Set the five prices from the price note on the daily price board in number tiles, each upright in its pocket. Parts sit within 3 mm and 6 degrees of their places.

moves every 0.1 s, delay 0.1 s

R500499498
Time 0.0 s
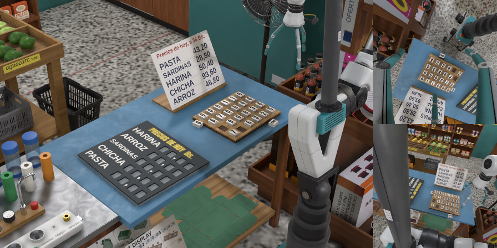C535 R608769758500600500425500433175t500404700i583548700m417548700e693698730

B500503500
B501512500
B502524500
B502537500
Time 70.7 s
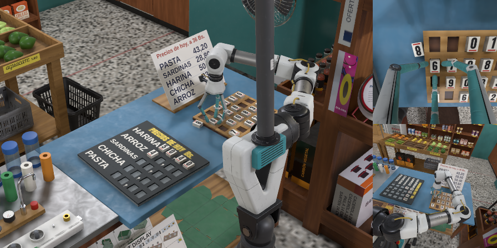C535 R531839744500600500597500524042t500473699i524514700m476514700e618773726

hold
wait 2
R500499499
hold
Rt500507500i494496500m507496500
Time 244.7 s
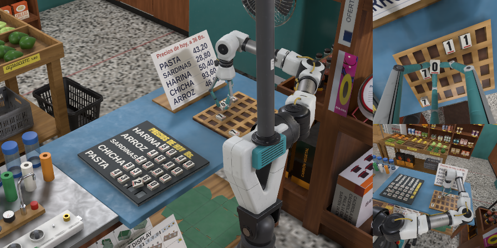C535 R539833758500600501599500486029t500479700i518511700m482510700e621771725

R453498423499521500500e471503508
R453499423499521500500e466502508
R453499423499521500500
R454499423499520500500
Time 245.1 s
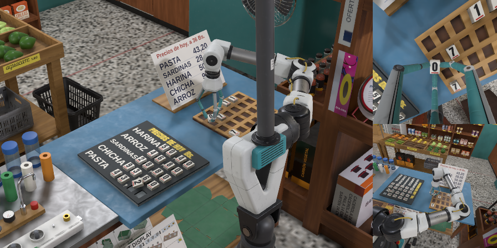C535 R524833735500600501593500464029t500479700i518511700m482510700e610772728

R454499423499520500500
R454499423500521500500
R453499423500521501500
R453499423500521501500e435503498
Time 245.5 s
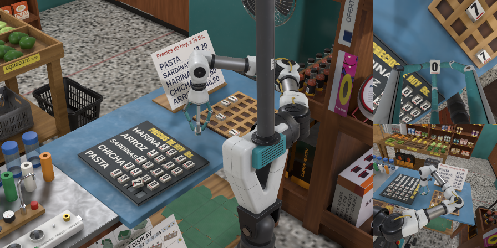C535 R509833711501600500583500445029t500479700i518511700m482510700e591774730

R454499423499521501500
R454498423499521500500
R454498423499521500500
R453499423500521500500
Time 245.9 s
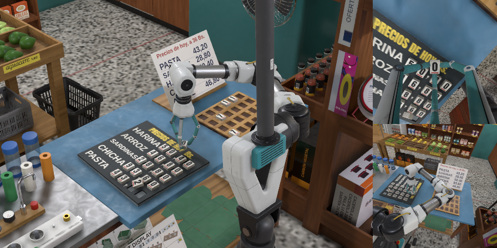C535 R494833687500600500569500427029t500479700i518511700m482510700e568774727

R453499423500520500500
R454499423500520500500
R454498424500520501500
R454499424500521501500
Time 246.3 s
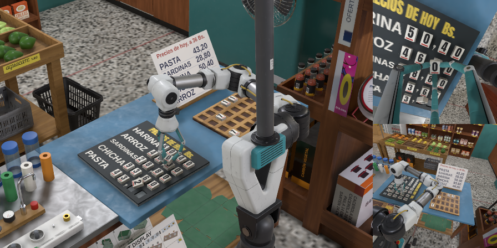C535 R479833664501600500551500414029t500479700i518511700m482510700e543775717

R456499427500520501500
R459500431500519501500
R465501441500516501500
R471503451500513501500
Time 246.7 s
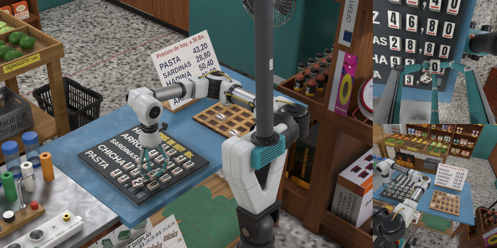C535 R465833641501600500531500405029t500479700i518511700m482510700e523774703

R480506465500509501500
R487507477499506501500
R493506487
hold
